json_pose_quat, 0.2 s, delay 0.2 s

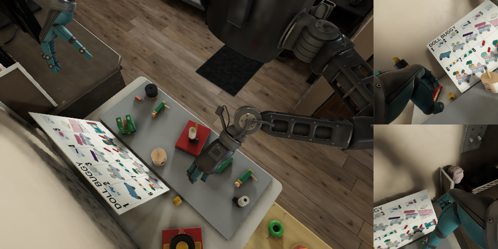R 596 -246 345, 13 58 -80, 76 -58 -30, 96, tips 15 -12 123, 21 106 124, 4 106 125, -13 107 122. L 543 219 160, 27 -2 -96, -96 7 -27, 40, tips 15 -19 124, 24 -74 125, 7 -74 125, -10 -40 66. Base. Camera 716 308 817, -36 -31 -88, -67 74 2
{"right": {"position": [0.596, -0.246, 0.345], "rotation": [0.253, -0.869, -0.381, -0.186], "gripper": 0.096, "thumb": [0.015, -0.012, 0.123], "index": [0.021, 0.106, 0.124], "middle": [0.004, 0.106, 0.125], "ring": [-0.013, 0.107, 0.122]}, "left": {"position": [0.543, 0.219, 0.160], "rotation": [0.094, -0.676, 0.724, -0.101], "gripper": 0.040, "thumb": [0.015, -0.019, 0.124], "index": [0.024, -0.074, 0.125], "middle": [0.007, -0.074, 0.125], "ring": [-0.010, -0.040, 0.066]}, "base": [0.000, 0.000, 0.000]}

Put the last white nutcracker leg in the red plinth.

{"left": {"position": [0.550, 0.273, 0.161], "rotation": [0.081, -0.778, 0.617, -0.089]}}
